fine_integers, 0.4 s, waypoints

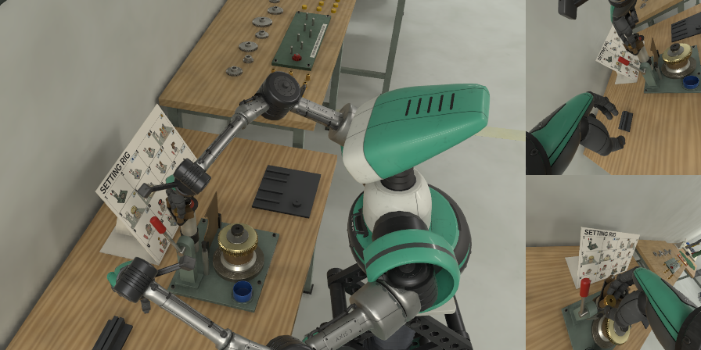R 552 -61 311, 2 0 -100, 37 -93 0, 18, tips 14 30 124, 23 64 124, 6 63 125, -10 43 56, -22 42 51. L 600 203 312, 0 0 -100, -43 90 0, 40, tips 15 -20 125, 24 -74 126, 7 -75 125, -10 -40 66, -21 -39 60. Base. Camera 350 922 1321, 0 -74 -67, -100 0 1
55159,-6141,31068,-30838,-5953,-303,1817,1439,3008,12403,2321,6359,12447,559,6290,12505,-994,4279,5610,-2191,4198,5081,60040,20313,31203,-6860,30628,4,3982,1511,-1968,12479,2371,-7448,12564,660,-7454,12538,-973,-4022,6582,-2123,-3862,5952,0,0,0

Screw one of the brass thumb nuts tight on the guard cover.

55163,-6225,30966,-29572,-10479,-114,2175,1329,2886,12409,2341,6595,12482,556,6541,12557,-994,4179,5610,-2154,4199,5070,60067,20311,31168,-6861,30633,7,3983,1517,-1976,12480,2367,-7444,12566,656,-7499,12562,-977,-4032,6593,-2099,-3860,5954,17,-1,-1
